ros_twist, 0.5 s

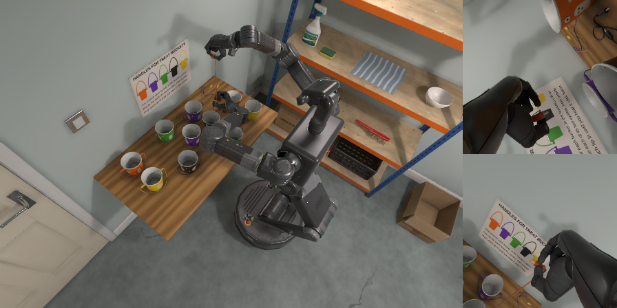R 574 -4 1333, 30 6 -95, 93 18 31, 0, tips 18 35 107, 19 54 108, 7 45 63, -10 43 56, -22 42 51. L 584 -21 1024, 91 37 -18, -38 93 0, 4, tips 18 -33 107, 19 -60 107, 6 -43 74, -10 -40 66, -21 -39 59. Base. Camera -65 790 2143, 27 -45 -85, -80 -60 7

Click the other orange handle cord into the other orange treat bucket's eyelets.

right_twist: {linear: {x: 0.000, y: 0.000, z: 0.000}, angular: {x: 0.00, y: 0.00, z: 0.00}}
right_gripper: {position: 0.000}
right_thumb: {thumb_x: 0.000, thumb_y: 0.000, thumb_z: 0.000}
right_index: {index_x: 0.000, index_y: 0.000, index_z: 0.000}
right_middle: {middle_x: 0.000, middle_y: 0.000, middle_z: 0.000}
right_ring: {ring_x: 0.000, ring_y: 0.000, ring_z: 0.000}
right_little: {little_x: 0.000, little_y: 0.000, little_z: 0.000}
left_twist: {linear: {x: -0.010, y: 0.010, z: -0.001}, angular: {x: 0.00, y: 0.00, z: 0.00}}
left_gripper: {position: 0.003}
left_thumb: {thumb_x: 0.000, thumb_y: 0.000, thumb_z: 0.000}
left_index: {index_x: 0.000, index_y: 0.000, index_z: 0.000}
left_middle: {middle_x: 0.000, middle_y: 0.000, middle_z: 0.000}
left_ring: {ring_x: 0.000, ring_y: 0.000, ring_z: 0.000}
left_little: {little_x: 0.000, little_y: 0.000, little_z: 0.000}
cmd_vel: {linear: {x: 0.000, y: 0.000}, angular: {z: 0.000}}
